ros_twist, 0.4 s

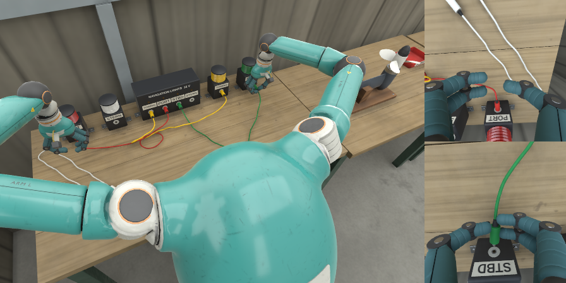R 536 -379 860, 4 2 -100, 0 100 2, 7, tips 0 -13 129, 12 10 130, -12 12 130. L 458 377 930, 1 0 -100, 12 99 0, 22, tips 0 20 130, 12 -19 130, -12 -19 131. Base. Camera -175 189 1614, 55 -28 -79, -42 -91 2

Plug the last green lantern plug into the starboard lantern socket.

right_twist: {linear: {x: 0.041, y: -0.002, z: -0.023}, angular: {x: 0.00, y: -0.01, z: 0.00}}
right_gripper: {position: 0.000}
right_thumb: {thumb_x: 0.000, thumb_y: 0.000, thumb_z: 0.000}
right_index: {index_x: 0.000, index_y: 0.000, index_z: 0.000}
right_middle: {middle_x: 0.000, middle_y: 0.000, middle_z: 0.000}
left_twist: {linear: {x: 0.000, y: 0.000, z: 0.000}, angular: {x: 0.00, y: 0.00, z: 0.00}}
left_gripper: {position: 0.022}
left_thumb: {thumb_x: 0.000, thumb_y: 0.000, thumb_z: 0.000}
left_index: {index_x: 0.000, index_y: 0.000, index_z: 0.000}
left_middle: {middle_x: 0.000, middle_y: 0.000, middle_z: 0.000}
cmd_vel: {linear: {x: 0.000, y: 0.000}, angular: {z: 0.000}}
